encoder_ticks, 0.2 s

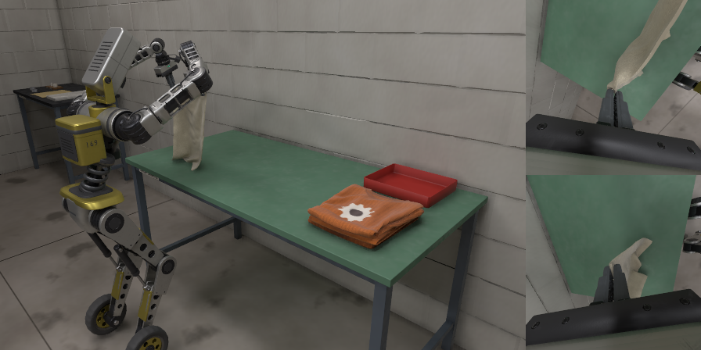R joints 123 21 -89 78 -78 100 -35, 496 -84 1182, 31 -2 -95, -95 -5 -30, 4. L joints 119 31 -83 79 98 -104 -33, 507 159 1188, 30 -1 -95, -95 -14 -29, 2. Torso joints 372. Base. Camera -741 -1546 1506, 69 62 -36, 66 -75 -2
3447,2289,1036,2935,1162,3186,1650,4,3400,2404,1107,2947,3162,862,1677,2,372,0,0,2048

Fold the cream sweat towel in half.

3476,2313,1043,2933,1149,3198,1647,0,3423,2371,1121,2928,3142,868,1654,0,372,0,0,2048
